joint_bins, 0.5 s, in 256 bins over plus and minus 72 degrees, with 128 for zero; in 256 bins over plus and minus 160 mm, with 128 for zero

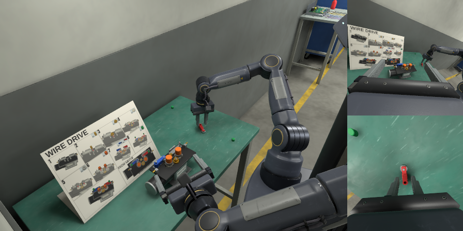R joints 55 41 62 96 121 -75 -104, 463 -339 869, 0 0 -100, 79 62 0, 32. L joints 28 -17 -6 121 64 72 84, 371 234 1144, 65 -73 -21, -68 -69 26, 110. Torso joints 449. Base. Camera 196 664 1664, 32 -75 -59, -93 -38 -2

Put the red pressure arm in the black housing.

128 129 127 128 127 129 128 74 128 128 128 128 128 128 128 255 128 128 128 128
